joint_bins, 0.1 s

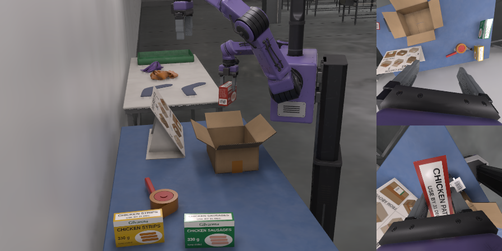R joints 103 82 84 126 -46 -112 -3, 402 -308 262, 3 5 -100, -99 10 -2, 53. L joints 160 27 46 66 27 -152 89, 453 245 621, 0 0 -100, 0 100 0, 94. Torso joints 770. Base. Camera -23 1713 822, 29 -89 -35, -95 -30 -4

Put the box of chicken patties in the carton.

131 120 129 131 131 128 151 118 128 128 128 128 128 128 128 255 128 128 128 128
